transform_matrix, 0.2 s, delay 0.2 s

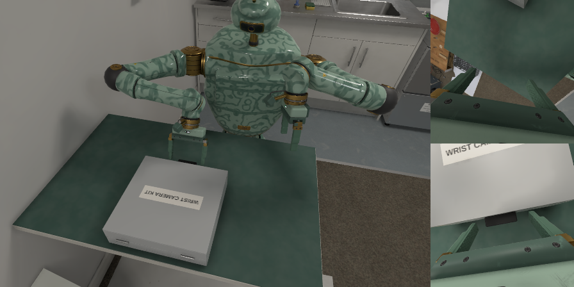R 478 -202 83, 44 -5 -90, -8 -100 1, 110. L 468 139 218, 26 3 -96, -95 -13 -27, 110. Base. Camera 1137 -24 798, -72 -8 -69, -13 99 1
right matrix: 0.893 -0.084 0.443 0.478 -0.071 -0.996 -0.047 -0.202 0.445 0.010 -0.896 0.083; gripper: 0.110
left matrix: 0.138 -0.954 0.264 0.468 -0.990 -0.134 0.033 0.139 0.004 -0.267 -0.964 0.218; gripper: 0.110
base: 0.000 0.000 0.000

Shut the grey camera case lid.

right matrix: 0.916 -0.086 0.393 0.461 -0.074 -0.996 -0.045 -0.218 0.395 0.012 -0.918 0.139
left matrix: 0.138 -0.954 0.265 0.468 -0.990 -0.134 0.033 0.139 0.004 -0.267 -0.964 0.218
